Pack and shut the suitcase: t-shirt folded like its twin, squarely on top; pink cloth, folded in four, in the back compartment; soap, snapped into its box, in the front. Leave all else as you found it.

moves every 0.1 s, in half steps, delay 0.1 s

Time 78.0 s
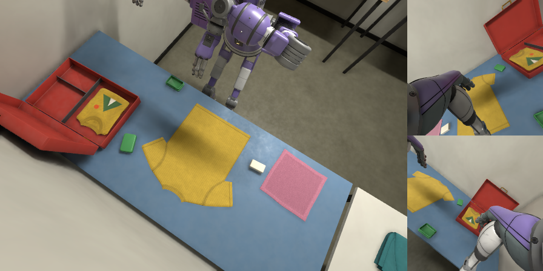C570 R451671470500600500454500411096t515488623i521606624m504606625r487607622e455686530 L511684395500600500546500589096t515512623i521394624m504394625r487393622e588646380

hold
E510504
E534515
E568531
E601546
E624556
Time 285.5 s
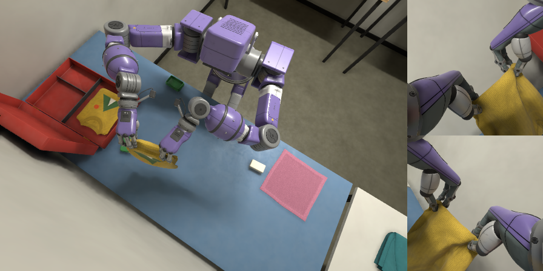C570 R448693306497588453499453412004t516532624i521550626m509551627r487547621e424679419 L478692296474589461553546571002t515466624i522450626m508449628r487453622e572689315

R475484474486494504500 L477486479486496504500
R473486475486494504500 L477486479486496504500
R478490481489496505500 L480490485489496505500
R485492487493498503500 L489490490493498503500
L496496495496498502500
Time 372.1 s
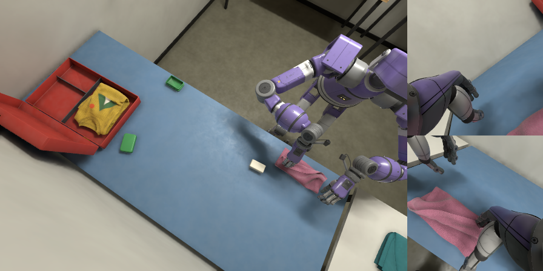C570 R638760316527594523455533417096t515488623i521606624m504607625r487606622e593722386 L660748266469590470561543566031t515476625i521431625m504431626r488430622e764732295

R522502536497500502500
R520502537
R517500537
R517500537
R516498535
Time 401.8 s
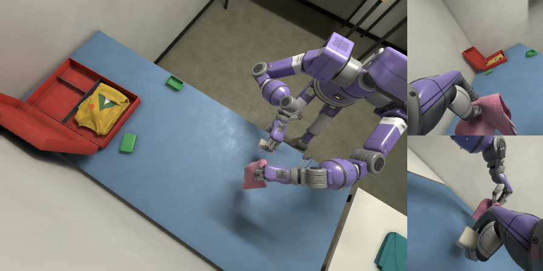C570 R599746324476591465472459413040t515517624i521572625m504572625r487572621e598743428 L574721287463593507592537490004t515469624i521451625m509449627r487452622e683702297

B510481496
B511480496
B512478495
B512476495
B513475494
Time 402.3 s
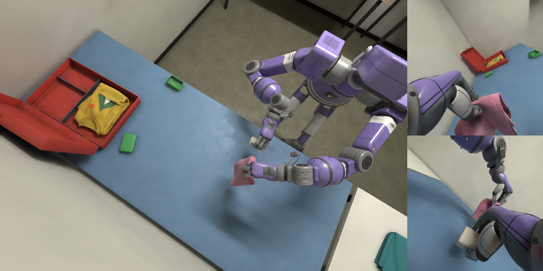C570 R587746327475591466470459414040t515517624i521572625m504572625r487572621e587743431 L561721290464593508592537488004t515469624i521450625m509449627r487452622e670702298

B514473494
B515472494
B516470494
B516469493
B517467493
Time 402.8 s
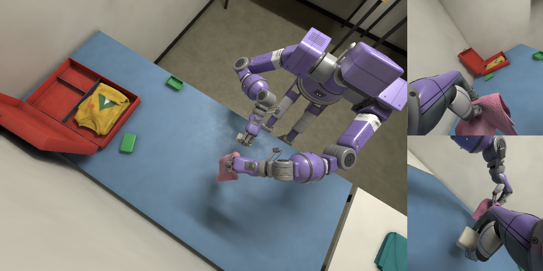C570 R570746331474591466469459414040t515517624i521572625m504572625r487572621e572743436 L543721295464593509592537487004t515468624i521450625m509449627r487452622e653702301

B518466493
B518466493
B519465492
B519463492
Rt499519496 B520462491
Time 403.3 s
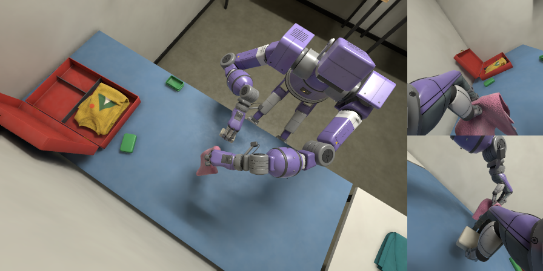C570 R549746337473591467466459415040t515517624i521572625m504572625r487572621e554743441 L521721302464593510592537484004t515468624i521450625m509449627r487452622e631702305

B520461491
B521460491
B522459491
B522459491
B522458491
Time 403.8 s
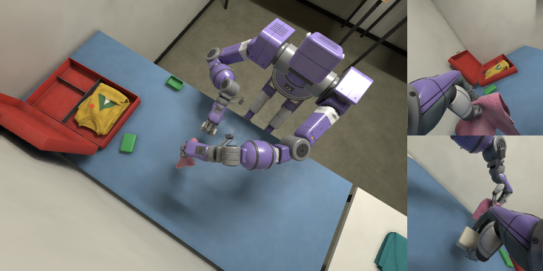C570 R524746345473591468464459416040t515517624i521572625m504572625r487572621e533743449 L496721310464593511591537481004t515468624i521450625m509449627r487452622e605702310

B522458491
B522457491
B523457491
B523456490
B523456490
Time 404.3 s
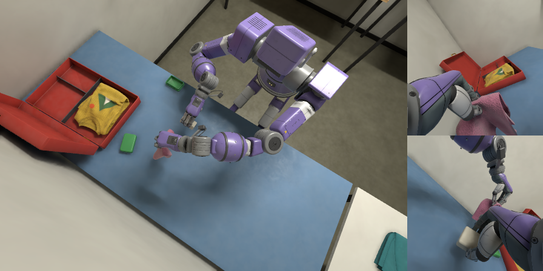C570 R499746354471591469461459418040t515517624i521572625m504572625r487572621e510743458 L469721320465593512590537478004t515468624i521450625m509449627r487452622e578702316

B523456490
B523456491
B523456491
Rt501519496r501498500 B523456491
B523456490
